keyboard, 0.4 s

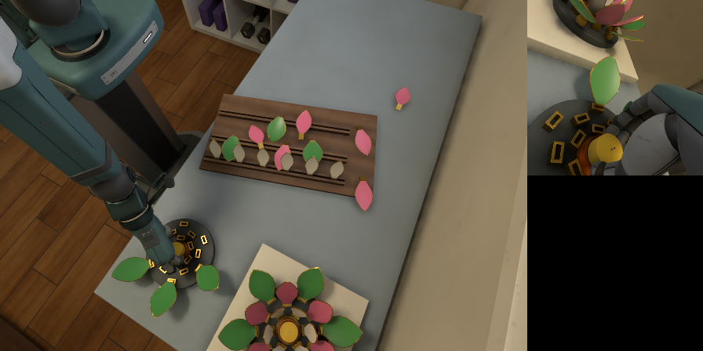R -243 650 80, 0 100 0, 39 0 -92, 32, tips 15 21 124, 21 68 125, 4 69 125. Base. Camera 710, -4 92 39, 100 4 0

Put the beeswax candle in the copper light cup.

> f5 x15 thumb 0 -2 1 index -1 1 0
